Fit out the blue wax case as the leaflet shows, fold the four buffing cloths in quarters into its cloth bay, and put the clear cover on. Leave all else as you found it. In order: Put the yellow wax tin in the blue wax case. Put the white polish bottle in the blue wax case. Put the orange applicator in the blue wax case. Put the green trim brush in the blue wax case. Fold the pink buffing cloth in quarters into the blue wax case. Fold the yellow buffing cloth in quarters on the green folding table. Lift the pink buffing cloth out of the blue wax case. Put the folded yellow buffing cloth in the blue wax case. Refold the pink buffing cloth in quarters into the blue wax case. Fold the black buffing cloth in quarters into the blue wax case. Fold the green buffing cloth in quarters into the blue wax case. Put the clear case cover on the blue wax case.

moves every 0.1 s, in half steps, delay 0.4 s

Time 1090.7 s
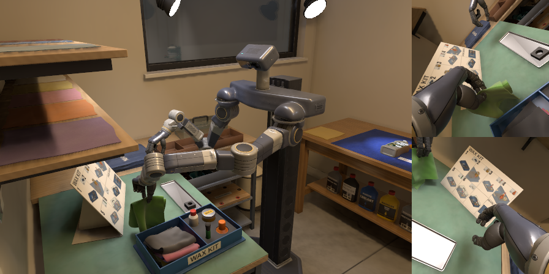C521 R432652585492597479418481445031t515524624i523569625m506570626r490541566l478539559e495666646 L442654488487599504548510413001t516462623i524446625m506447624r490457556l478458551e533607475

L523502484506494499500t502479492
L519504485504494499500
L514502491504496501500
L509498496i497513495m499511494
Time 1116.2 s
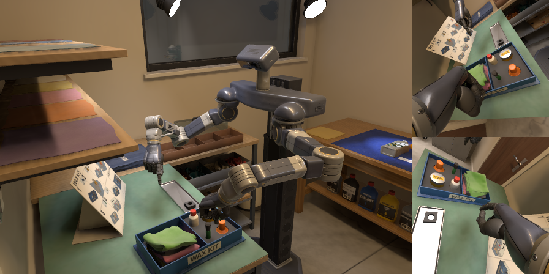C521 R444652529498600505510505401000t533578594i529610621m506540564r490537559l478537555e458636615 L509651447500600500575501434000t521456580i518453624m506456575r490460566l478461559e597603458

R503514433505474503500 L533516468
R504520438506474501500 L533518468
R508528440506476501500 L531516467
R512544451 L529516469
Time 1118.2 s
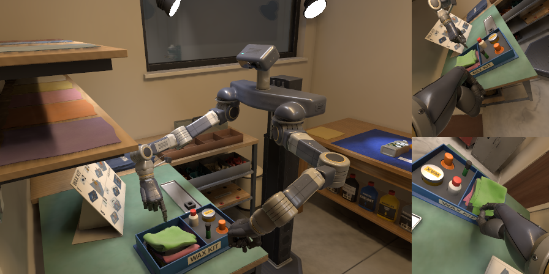C521 R447670494493599514547516413000t533578594i529610621m506540564r490537559l478537555e466624578 L527660427500600500574501433000t521456580i518453624m506456575r490460566l478461559e600608459

Rt498490511
Rt498489510
Rt498489510
Rt497488509
Rt497487508
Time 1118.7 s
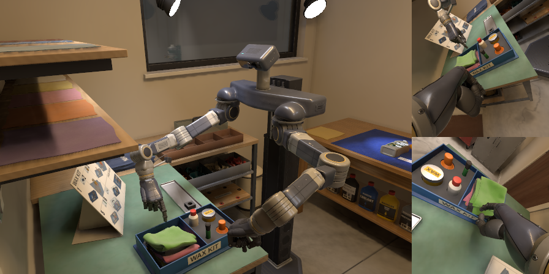C521 R447670494493599514547516413000t530569605i529610621m506540564r490537559l478537555e466624578 L528660427500600500574501433000t521456580i518453624m506456575r490460566l478461559e600608459

Rt497488507
Rt497489505
Rt497491504
Rt497493502
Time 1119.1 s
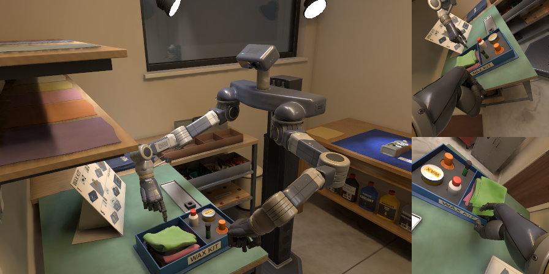C521 R447670494493599514547516413004t527556615i529610621m506540564r490537559l478537555e466624578 L528660427500600500574501433000t521456580i518453624m506456575r490460566l478461559e600608459

Rt498494502
Rt498495501
Rt498495501
Rt498495501
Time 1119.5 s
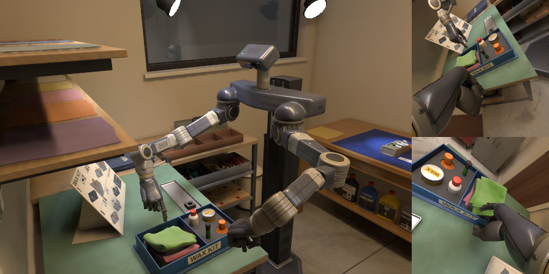C521 R447670494493599514547516413016t524544621i529610621m506540564r490537559l478537555e466624578 L528660427500600500574501433000t521456580i518453624m506456575r490460566l478461559e600608459

R501500504t498495501
Rt497494501
Rt497490502
Rt497488502
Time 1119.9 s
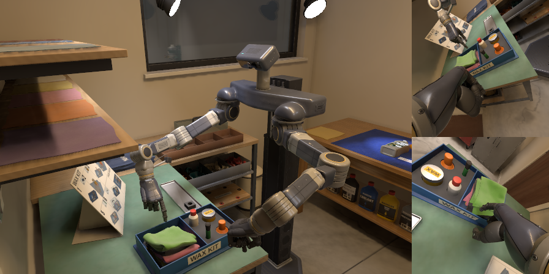C521 R447670494493599514547516413022t521538622i529610621m506540564r490537559l478537555e466624578 L528660427500600500574501433000t521456580i518453624m506456575r490460566l478461559e600608459

Rt498488502
R502504502t498489501
R502514502t499490501
R502524502t499492500
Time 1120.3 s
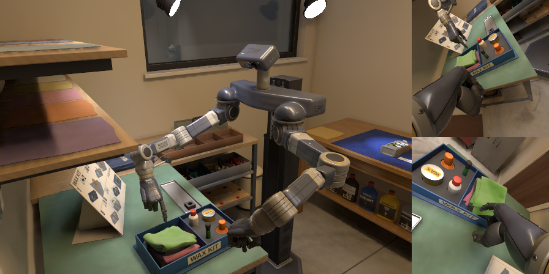C521 R447670494493599514547516413034t518526624i529610621m506540564r490537559l478537555e466624578 L528660427500600500574501433000t521456580i518453624m506456575r490460566l478461559e600608459

R502526502t499492500
R502524502t499493499
R502524502t499493499
R501524504
